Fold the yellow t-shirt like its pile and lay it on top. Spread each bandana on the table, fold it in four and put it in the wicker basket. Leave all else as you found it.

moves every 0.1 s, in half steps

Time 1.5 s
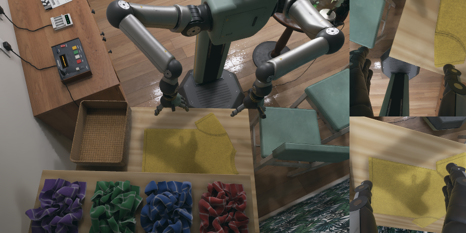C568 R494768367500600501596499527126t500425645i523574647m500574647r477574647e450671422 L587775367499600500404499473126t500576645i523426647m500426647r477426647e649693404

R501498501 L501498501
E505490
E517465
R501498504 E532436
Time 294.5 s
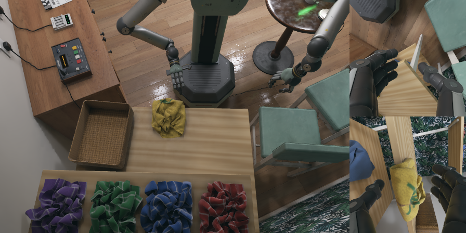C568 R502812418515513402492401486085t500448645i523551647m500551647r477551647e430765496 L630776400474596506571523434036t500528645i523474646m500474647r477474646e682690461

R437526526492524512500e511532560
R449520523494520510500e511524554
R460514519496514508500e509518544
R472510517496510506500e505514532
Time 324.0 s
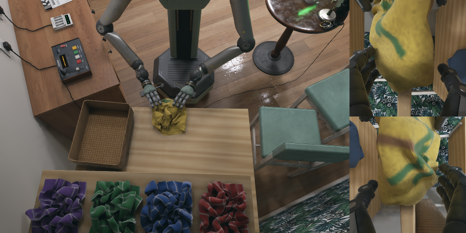C568 R471822393539509408503400492110t500436645i523562647m500563647r477562647e396775503 L503821390455509411504600508109t500565645i523437647m500438647r477438647e598778471

Rt500506500i500496500m500496500r500496500 L500498502t500494500i500504500m500504500r500504500
R502496502 L498496502
Ri500496500m500496500 Li500504500m500504500r500504500
R500496502i500496500m500496500r500496500 L500496502i500504500m500504500r500504500
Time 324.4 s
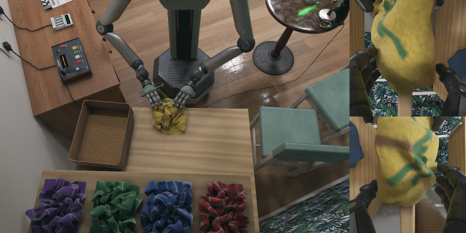C568 R471821393539509408503400492101t500441645i523559647m500559647r477559647e396775503 L503820390455509411504600508101t500560645i523441647m500441647r477441647e598778471

R500494502i500496500m500496500 L502496502t500498500i500504500m500504500r500504500
Rt500502500i500496500m500496500r500496500 L502494502t500498500i500504500m500504500r500504500
Rt500503500i500496500m500496500r500496500 Lt500497500i500504500m500504500r500504500
R502496502t500503500i500496500m500496500r500496500 L500496502t500497500i500504500m500504500r500504500
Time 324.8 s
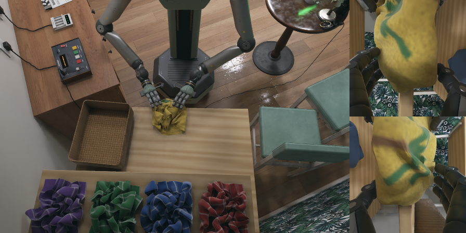C568 R471821393539509408503400492094t500443645i523554647m500554647r477554647e396775503 L503820390455509411504600508093t500558645i523446647m500446647r477446647e599778471

R502494504t500503500i500495500m500496500r500496500 L500496504t500497500i500504500m500504500r500504500
R500494506t500503500i500495500m500496500r500496500 L502496506t500497500i500504500m500504500r500505500
R500496508t500504500i500495500m500496500r500496500 L502496510t500496500i500505500m500504500
R502496512t500504500i500495500m500496500r500496500 L502496512t500496500i500505500m500504500r500505500
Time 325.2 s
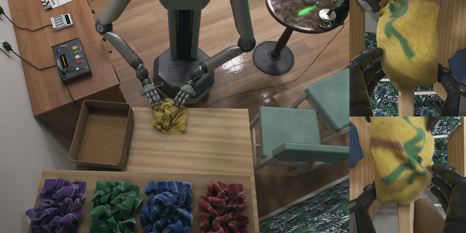C568 R471820394539509408503400492088t500445645i523549647m500551647r477550647e395774504 L503819391455509411504600508087t500555645i523449647m500450647r477451647e599778471

R502494514t500504500i500495500m500495500r500496500 L502496514t500496500i500505500m500504500r500505500
R500494516t500504500i500495500m500495500r500496500 L502494516t500496500i500505500m500504500r500505500
R500496516t500504500i500495500m500495500r500496500 L500494516t500496500i500505500m500504500r500505500
R502496516t500504500i500495500m500495500r500496500e494494500 L500496516t500496500i500505500m500505500r500505500
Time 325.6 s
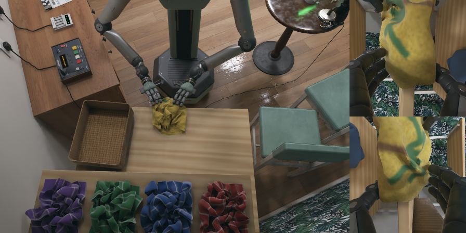C568 R471819397539509408503400492077t500450645i523543647m500545647r477546647e394774506 L503818395455509411504600508078t500551645i523456647m500455647r477457647e600778472

R502496514t500504500i500495500m500495500r500496500 L500496514t500496500i500505500m500505500r500505500
R500496512t500504500i500495500m500495500r500495500 L502496512t500496500i500505500m500505500r500505500
R502496510t500504500i500495500m500495500r500495500 L502496510t500496500i500505500m500505500r500505500
R502496508t500504500i500495500m500495500r500495500 L500496508t500496500i500505500m500505500r500505500
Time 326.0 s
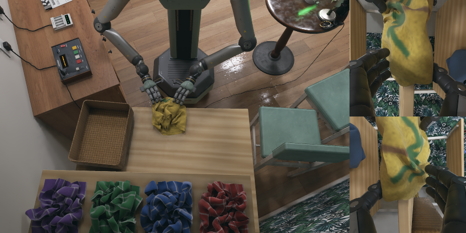C568 R471819400539509408503400492068t500453645i523537647m500539647r477540647e393773506 L503818397455509411504600508069t500547645i523461647m500460647r477462647e601778473

R500496504t500504500i500495500m500495500r500495500 L500496504t500496500i500505500m500505500r500505500
R500496502t500505500i500495500m500495500r500495500 L500496502t500495500i500505500m500505500r500505500
R500494502t500505500i500495500m500495500r500495500 L502494502t500495500i500505500m500505500r500505500
Rt500505500i500495500m500495500r500495500 L502494502t500495500i500505500m500505500r500505500
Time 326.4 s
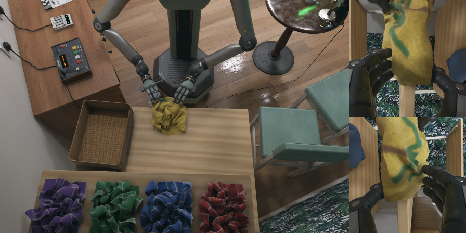C568 R471818400539509408504400492058t500458645i523532647m500534647r477535647e393773506 L503817397455509411504600508059t500542645i523467647m500465647r477468647e601778473

R502496502t500505500i500495500m500495500r500495500 Lt500495500i500505500m500505500r500505500
R502496502t500505500i500495500m500495500r500495500 L500496500t500495500i500505500m500505500r500505500e498496492
R502494500t500505500i500495500m500495500r500494500 Lt500495500i500505500m500506500r500506500
R500494500t500505500i500495500m500494500r500494500 L500494502t500495500i500505500m500506500r500505500
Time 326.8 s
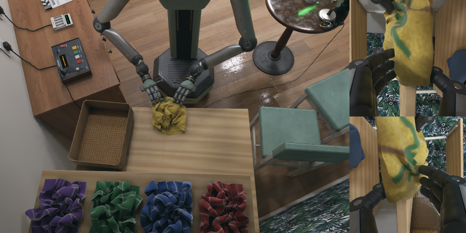C568 R471818400539509408504400492049t500462645i523527647m500529647r477530647e392773506 L503817397455509411504600508050t500538645i523471647m500470647r477472647e601778472

Rt500505500i500495500m500494500r500494500 Lt500495500i500505500m500506500r500506500
R502496502t500505500i500495500m500494500r500494500 L502494502t500495500i500505500m500506500r500506500
R502494502t500505500i500495500m500494500r500494500 Lt500495500i500505500m500506500r500506500
Rt500505500i500495500m500494500r500494500 L502496500t500495500i500505500m500506500r500506500
